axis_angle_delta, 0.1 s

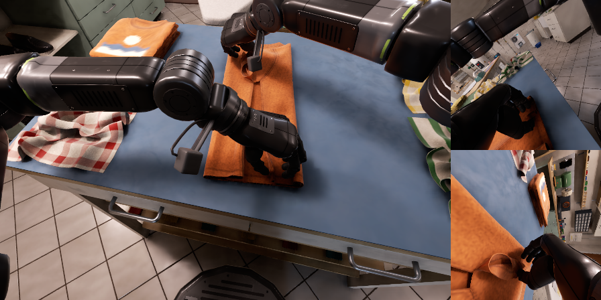R 717 57 893, 55 -18 -82, 24 97 -5, 22, tips 15 29 124, 21 65 125, 4 65 125, -12 66 121, -27 68 109. L 363 -41 886, 0 -21 -98, 0 98 -21, 22, tips 15 -28 124, 21 -66 125, 4 -65 125, -13 -66 122, -28 -68 109. Base. Head 9 46. Camera 162 13 1239, 55 10 -83, 15 -99 -3

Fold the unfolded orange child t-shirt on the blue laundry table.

right position: -0.2 0.9 -0.1; rotation: 0.94 -0.13 0.31 1.6; gripper: 2.6; thumb: 0.0 -0.3 0.0; index: 0.0 0.2 0.0; middle: 0.0 0.2 0.0; ring: 0.0 0.2 0.0; little: 0.0 0.2 0.0
left position: -0.1 0.6 0.0; rotation: 1.00 -0.07 0.00 2.0; gripper: 2.7; thumb: 0.0 0.3 0.0; index: 0.0 -0.3 0.0; middle: 0.0 -0.3 0.0; ring: 0.0 -0.3 0.0; little: 0.0 -0.2 0.0
base: 0.0 0.0 0.0
head: -0.1 0.0
